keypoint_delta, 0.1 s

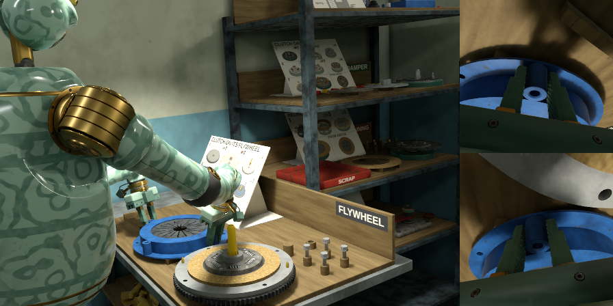R -86 521 1322, -24 95 20, -63 0 -78, 26. L -305 521 1501, 24 95 -19, 63 0 77, 26. Base. Camera 577, -1 19 98, 100 7 0

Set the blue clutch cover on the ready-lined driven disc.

R500497500484500480517500520 L500498500485499481517499520 B500500500
